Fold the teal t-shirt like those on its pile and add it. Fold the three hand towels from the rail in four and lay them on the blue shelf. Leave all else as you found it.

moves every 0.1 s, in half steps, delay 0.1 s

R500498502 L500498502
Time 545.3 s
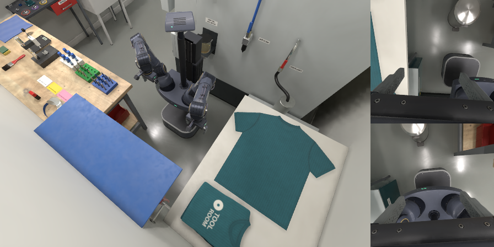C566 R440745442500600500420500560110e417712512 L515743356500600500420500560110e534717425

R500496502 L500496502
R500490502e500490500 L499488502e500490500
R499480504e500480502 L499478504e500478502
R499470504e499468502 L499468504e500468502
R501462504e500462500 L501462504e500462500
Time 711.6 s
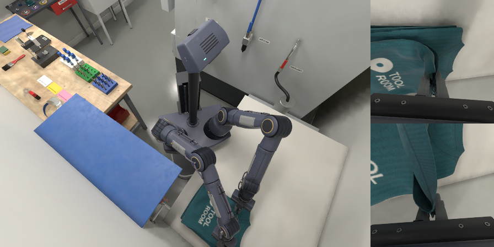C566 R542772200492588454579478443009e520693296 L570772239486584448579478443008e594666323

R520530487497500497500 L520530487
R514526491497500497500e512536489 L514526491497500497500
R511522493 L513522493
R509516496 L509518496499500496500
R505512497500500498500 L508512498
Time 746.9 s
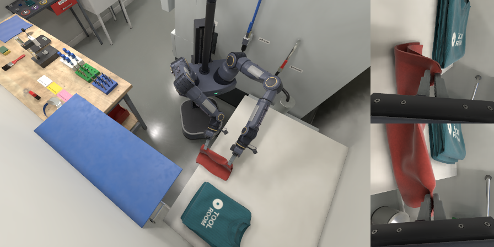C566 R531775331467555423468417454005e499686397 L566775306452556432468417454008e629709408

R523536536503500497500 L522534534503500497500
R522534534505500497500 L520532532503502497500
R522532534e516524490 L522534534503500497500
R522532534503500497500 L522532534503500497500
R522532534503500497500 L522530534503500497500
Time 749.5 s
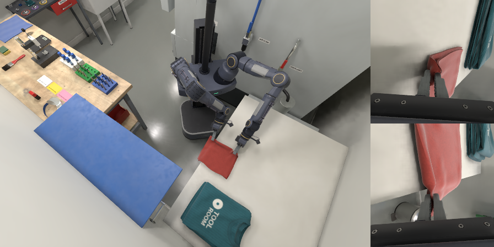C566 R546796354471563428463423448005e514698393 L582796328456564437463423448007e642710416

R501492504 L499492504
R501488506500500498520 L501490506500500500508
R504484509 L504486509500498500500
R506480515500498500505 L508480515500496500505
R512472526500496500500 L512474524498496500500
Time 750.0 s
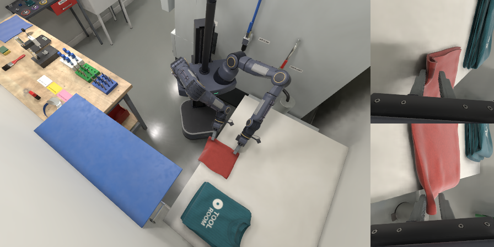C566 R547794355471563428463423448030e514697394 L583794329456564437464423447029e642708417

R516468533498496500504 L516472531498496500504
R516472533498496500500 L514472534498494500500
R511478528498496500503e501488506 L509472531498494500503
R498486519496488501500 L499478523496488501500
R487494507494480501504 L492482518493482504504
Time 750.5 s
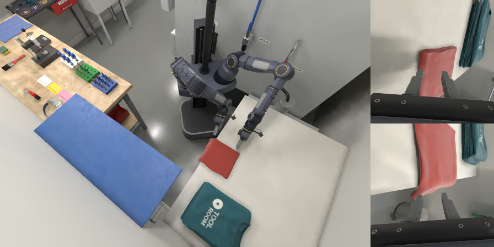C566 R551787362474562426466422447037e516692397 L586787336459563434467422447037e643698423

R474500502492474502500 L482482521491478504500
R467500499492474502503 L477484524491476504503e430450481
R458500497492472502500 L472484529491474504500
R454500494492474500503 L468486530491474504503
R451502493492472500500 L465488533491474504500
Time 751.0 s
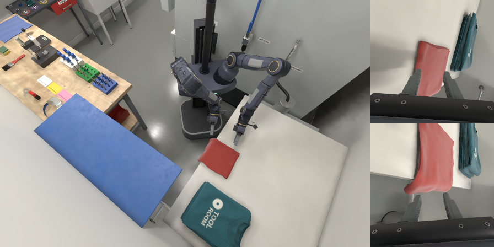C566 R543787362491557418479418446047e510689397 L581783342471555422481417448047e629686419

R448502489490472502504e442498491 L461488534491474504504
R448502488490472502500 L459490536493474504500
R451502485492472502503 L459492536493474504503
R457500481492472502500 L459492534490474502500
R460502479492472502503 L457494535490474502503
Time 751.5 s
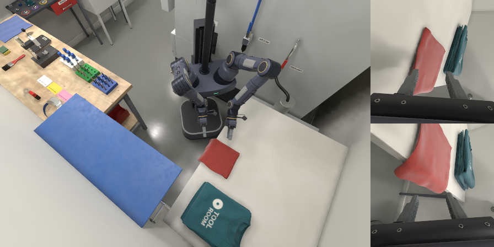C566 R531788358511550414494414449054e496688395 L572781351489548413496413452054e614683414

R466502477492474502500 L458498530491476504500
R469504474492474502503 L456502533491476504503
R473506471492474500500 L454506531493478504500
R472510468492474500503 L448512531493478504503
R469514466492476502500 L445516529491478504500
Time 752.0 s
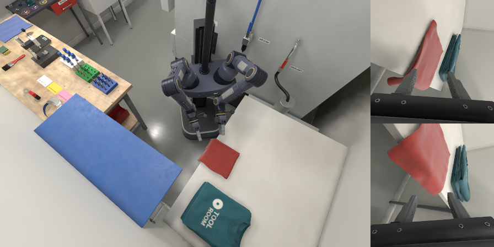C566 R522790351530545416506411455063e481689395 L560781358506542409508409459063e597688407

R469516464492476502503 L441522530491478504503
R471516466492474502500 L443524530493478504500
R471518466492474502500 L445526527493478504500
R474518469492474502500 L454526521493478504500
R477518472492476502504 L461528517493478504504
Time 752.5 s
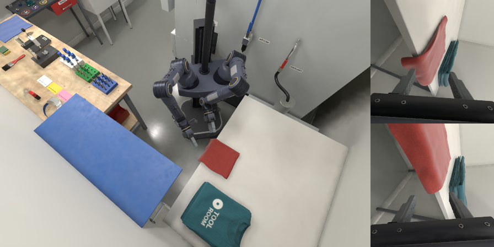C566 R515794341548540422516408464066e469694394 L546788365522536409519407468066e577702402

R482514477492476502500 L470526513493480504500
R488512482492478502500 L480524511493484504500
R490510484494480501500 L487524507495486503500
R492510485494482501500 L491524504496490501500
R495508487494484501500 L495524503496492501500
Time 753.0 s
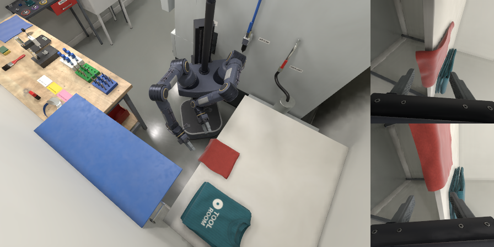C566 R510798335562536430524407473070e462701394 L539795367536532412526406476070e564714401

R498508490496484501500e489520496 L497522503496494501500
R501506494496486501500 L499520502498494500500
R501504496496490501500 L499516502499496502500
R502504500498494500500 L500510502499496502500
R502500500498496500500 L500506502
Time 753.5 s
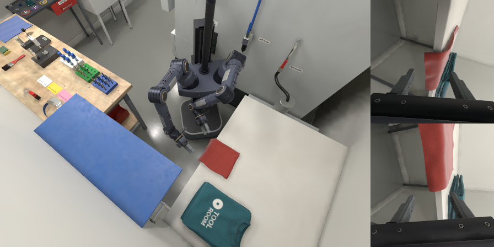C566 R510800333570534437527406480070e460706393 L538800368540530413528406480070e560721401

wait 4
R502498501
R504498501 L504500501
hold
hold
hold
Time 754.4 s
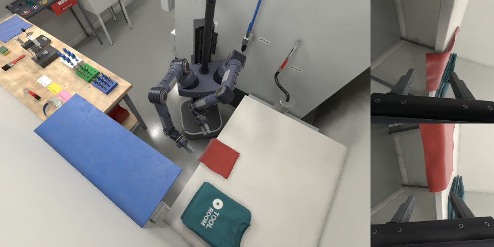C566 R510801332570534437528406480070e461706392 L538801367541530414528406480070e560722401

R507498496500500500511 L505500497500500500511
R516498490500500498519 L512502489500500498519
R529498483 L518504479497500497500
R534500478498500499526 L520504473497500497526
R539500474497500497500 L522506470497500497500
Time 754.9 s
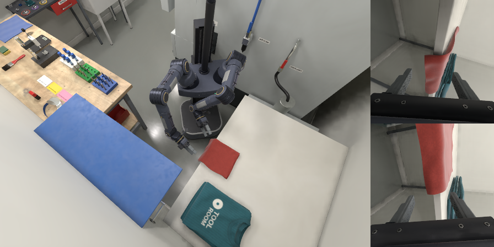C566 R514801330571533437527406481078e462707391 L540802364541529413526405481087e561722401

R537500475497500497500 L523504468
R536500477497500497500 L521504468497500497500
R534500478497500497500 L519502469497500497500
R533500476497500497500 L519502467497500497500
R531498474497500497500 L520498462497500497500
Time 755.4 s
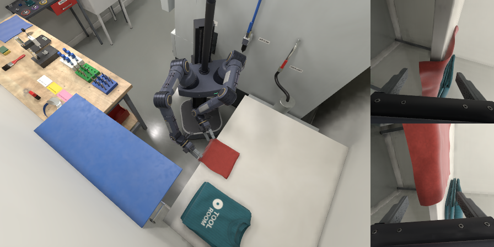C566 R523801323572529437524404483096e467712389 L546803356542526413524404483096e564723400

R533498474497500497500 L521498458497500497500
R531498474497500497500 L521500458497500497500
R529498477497500497500 L520500462497500497500
R524498480497502497496 L517498467497500497495
R517498486497502497500 L511498477497502497500
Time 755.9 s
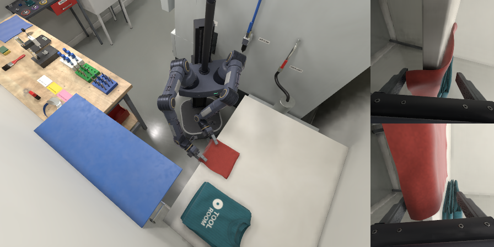C566 R530801316573525436520403485096e472717386 L551803345543522412520403485096e567724399

R511498493497500497491 L507496486497502497491
R504492499 L501494498
R497488505498500499496 L497488507498500499496
R494488510 L495488514
R491492512500500500493 L494492518500500500493
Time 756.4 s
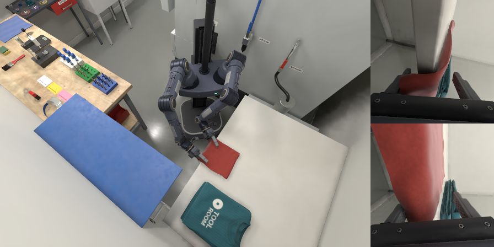C566 R532800315573522436518403487083e472718386 L551802343543519412518402487083e567724399

R487494513 L492496520
R483496516500500500492 L491496523500500500492
R484498518 L491496525
R487498515500500500492 L491496523500500500492
R489496515 L492494520
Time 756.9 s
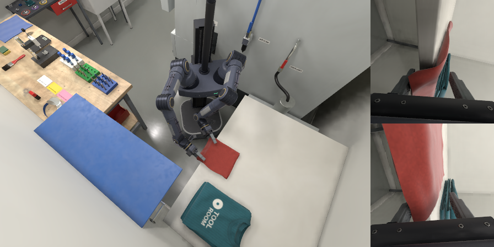C566 R528800318573522436518403487062e470716387 L549801348543520412518402487061e565723399

R491494512500500500492 L494492518500498500492
R491496512 L495490514
R494498510500500500494 L494490512500500500494
R495494505 L496490509
R497492505 L497490507
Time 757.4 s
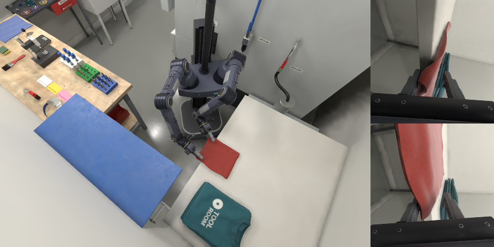C566 R525799320573522436518403487046e468715388 L547799351543520412518403487046e564722400

R499490504 L499490504
R499490504 L501490504
hold
R503494503498500500497 L502496501498500500497
hold
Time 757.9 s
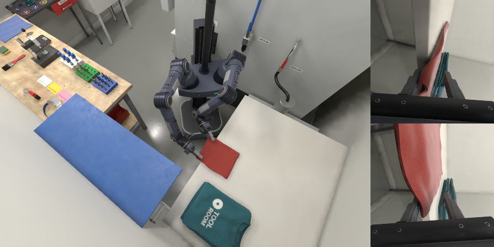C566 R524797321573522436518403487046e467713388 L546798352543520412518403487046e564720400

R502496501500500500497
L501498504
hold
hold
hold
R500498502500500500485 L502498501500500502485
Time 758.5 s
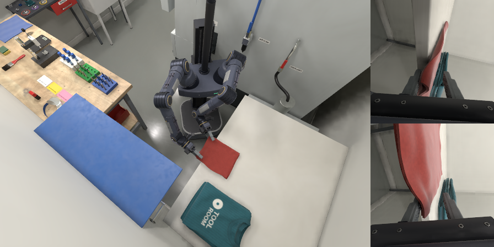C566 R525797321573522435518403487043e467713388 L546797352543519412518402487043e563720400

hold
L502498501500500500500
hold
R502498501500500500486 L500498502500500500486
L500500502
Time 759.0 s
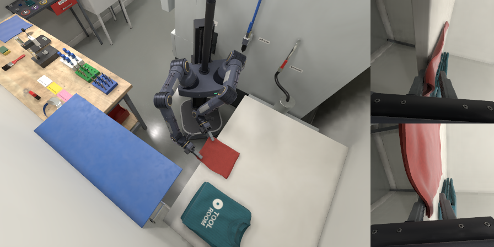C566 R524797321573522436518403487028e467713388 L546797352543520412518403487028e564720400

R503500503
hold
R500500502498500500493 L502498501500500500493
R500500502498500500493 L502500501500500500493
R502502501 L502502501
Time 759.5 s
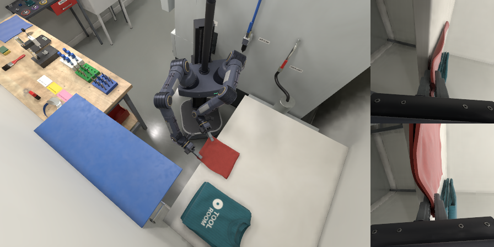C566 R525797321573522435518402487006e467713388 L546798352543520412518403487007e564720400

R502502501 L502504501
hold
hold
hold
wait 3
Re486506503
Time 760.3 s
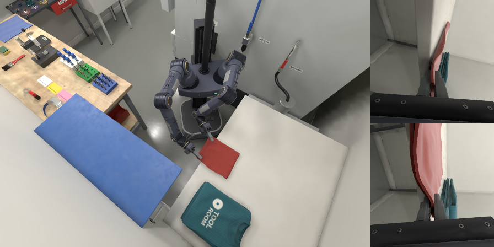C566 R525798321573522435518402487006e467714388 L546798352543520412518403487007e564721400

Re465514508
R501500504e450520514
Re444526517
Re447528519
Re447532521
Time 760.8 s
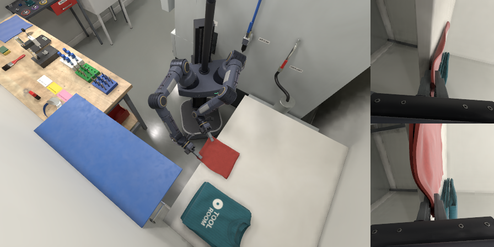C566 R525798321573522435518402487006e458718390 L546798352543520412518403487007e564721400

R500494502e462526515 L501496504
R499492502e476510512 L501492504
R501484504 L499484504498500499500
R497476507498500499500 L497476505497500497500
R496464507497500495500 L496464507497500495500
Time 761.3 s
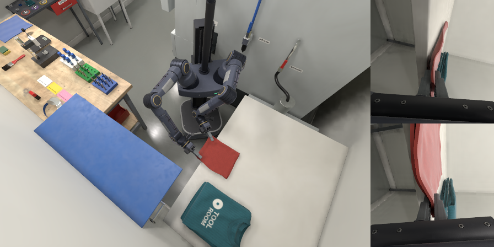C566 R524796321573522435518402487006e450721394 L546797352543519412518402488007e564720400

R494456510497500495500 L494456510497500495500
R496446511497500495500 L494448512495500495500
R494440512495500495500 L494442512495500495500
R493434512494500493500 L494436512495500495500
R493430512494500493500 L493430512497500495500
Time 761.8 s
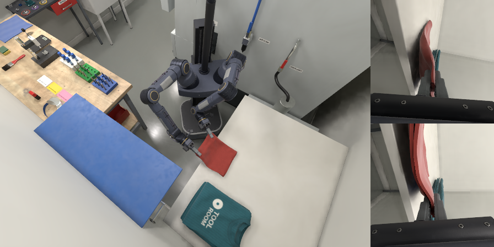C566 R522784323574516435513401491006e447714397 L544784354544514411513401491007e563713402

R495430514497500495500 L493430512497500495500e484438526
R495428514497500495500 L494428512495500495500e481436531
R495426514 L495426514495500495500
R496426511497500497500 L499426513
R500426510497500497500 L498426511497500497500
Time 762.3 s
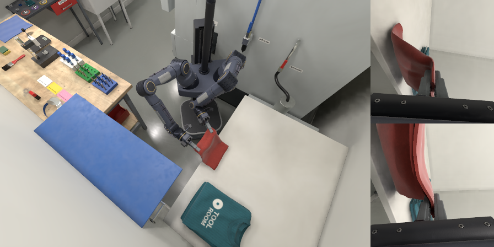C566 R520766326574511434509401493006e444702403 L542766357544509411509401494007e561698408

R498426511 L500428510
R498428511498500499500 L500428510e504440536
R502426510 L502426510e503436540
R504424509 L502424508
R504426507 L506430507
